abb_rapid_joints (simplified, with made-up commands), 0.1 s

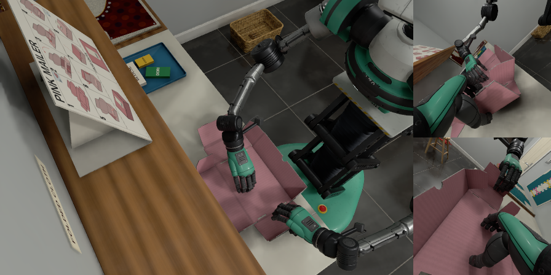R joints 47 24 -47 79 72 -71 -53, 510 -36 817, 2 0 -100, 9 100 1, 74, tips 16 2 124, 21 91 125, 4 90 125, -12 92 122, -27 93 108. L joints 25 31 -11 88 88 -81 -81, 495 174 863, 19 -33 -92, -1 94 -34, 48, tips 15 -14 124, 21 -76 126, 4 -77 125, -12 -77 121, -27 -79 109. Torso joints 275. Base. Camera 876 306 1884, -27 -43 -86, -86 52 1
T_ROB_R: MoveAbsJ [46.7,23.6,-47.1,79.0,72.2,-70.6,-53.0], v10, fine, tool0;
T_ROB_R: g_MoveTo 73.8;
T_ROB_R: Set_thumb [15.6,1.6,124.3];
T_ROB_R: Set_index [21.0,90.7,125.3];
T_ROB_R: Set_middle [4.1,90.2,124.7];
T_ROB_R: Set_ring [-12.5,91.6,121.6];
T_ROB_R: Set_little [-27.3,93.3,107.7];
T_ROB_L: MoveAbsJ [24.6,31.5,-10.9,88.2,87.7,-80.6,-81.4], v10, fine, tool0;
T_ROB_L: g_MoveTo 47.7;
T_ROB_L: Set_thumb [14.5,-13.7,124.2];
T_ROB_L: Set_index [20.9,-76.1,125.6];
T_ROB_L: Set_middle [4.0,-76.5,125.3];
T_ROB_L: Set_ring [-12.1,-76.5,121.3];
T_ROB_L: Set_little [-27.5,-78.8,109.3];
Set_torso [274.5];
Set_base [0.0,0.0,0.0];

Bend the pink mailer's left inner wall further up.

T_ROB_R: MoveAbsJ [46.2,23.4,-47.3,77.8,72.3,-70.1,-54.1], v80, fine, tool0;
T_ROB_R: g_MoveTo 72.5;
T_ROB_R: Set_thumb [14.6,3.3,124.7];
T_ROB_R: Set_index [21.2,90.2,125.5];
T_ROB_R: Set_middle [4.4,90.6,125.1];
T_ROB_R: Set_ring [-12.5,91.4,121.6];
T_ROB_R: Set_little [-28.0,93.9,107.8];
T_ROB_L: MoveAbsJ [28.4,32.3,-16.0,94.1,80.6,-80.9,-72.1], v300, fine, tool0;
T_ROB_L: g_MoveTo 31.4;
T_ROB_L: Set_thumb [14.7,-19.6,124.3];
T_ROB_L: Set_index [20.7,-76.5,125.6];
T_ROB_L: Set_middle [4.0,-76.4,125.3];
T_ROB_L: Set_ring [-12.1,-76.4,121.3];
T_ROB_L: Set_little [-27.5,-78.7,109.4];
Set_base [-0.1,-0.1,0.0];
